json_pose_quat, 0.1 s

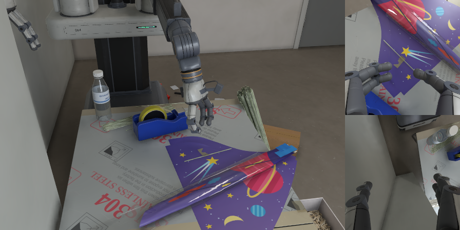R 611 -281 324, 0 0 -100, 19 98 0, 126, tips 0 -75 146, 12 74 147, -12 74 147. L 755 238 88, 28 17 -94, 82 -55 14, 40, tips 0 29 131, 12 -28 132, -12 -28 132. Camera 1495 49 626, -83 11 -54, 14 99 0
{"right": {"position": [0.611, -0.281, 0.324], "rotation": [0.001, -0.096, -0.995, -0.002], "gripper": 0.126, "thumb": [0.000, -0.075, 0.146], "index": [0.012, 0.074, 0.147], "middle": [-0.012, 0.074, 0.147]}, "left": {"position": [0.755, 0.238, 0.088], "rotation": [0.009, -0.865, -0.473, -0.166], "gripper": 0.040, "thumb": [0.000, 0.029, 0.131], "index": [0.012, -0.028, 0.132], "middle": [-0.012, -0.028, 0.132]}}

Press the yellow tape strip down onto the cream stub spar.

{"left": {"position": [0.748, 0.261, 0.126], "rotation": [0.005, -0.868, -0.483, -0.120], "gripper": 0.054, "thumb": [0.000, 0.036, 0.134], "index": [0.012, -0.035, 0.135], "middle": [-0.012, -0.036, 0.135]}}
